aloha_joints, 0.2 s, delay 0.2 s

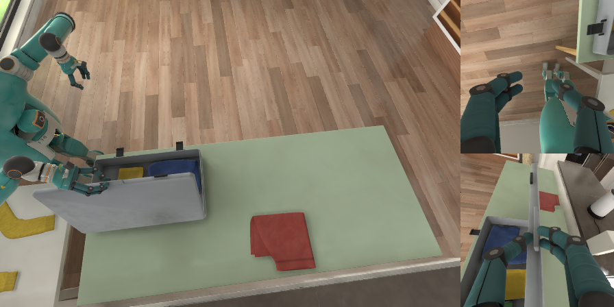R joints 94 70 -51 84 68 -70 107, 674 -306 478, 81 4 -59, 21 -95 24, 7, tips 0 -15 146, 12 8 146, -12 10 146. L joints 92 77 -45 121 -64 109 -18, 336 232 362, 0 1 -100, 0 -100 -1, 47, tips 0 33 146, 12 -32 147, -12 -32 147. Torso joints 480. Base. Camera 1138 -510 1269, -3 41 -91, 100 9 0
[1.607, 1.347, -0.793, 2.113, -1.114, 1.904, -0.319, 0.37, 0.000, 0.033, 0.146, 0.012, -0.032, 0.147, -0.012, -0.032, 0.147, 1.647, 1.218, -0.896, 1.458, 1.190, -1.218, 1.876, 0.05, 0.000, -0.015, 0.146, 0.012, 0.008, 0.146, -0.012, 0.010, 0.146, 0.480, 0.000, 0.000, 0.000]

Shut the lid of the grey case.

[1.606, 1.348, -0.793, 2.113, -1.115, 1.904, -0.319, 0.38, 0.000, 0.033, 0.146, 0.012, -0.031, 0.147, -0.012, -0.031, 0.147, 1.668, 1.154, -0.943, 1.582, 1.066, -1.289, 1.959, 0.00, 0.000, 0.004, 0.137, 0.012, -0.001, 0.142, -0.012, -0.003, 0.141, 0.480, 0.000, 0.000, 0.000]
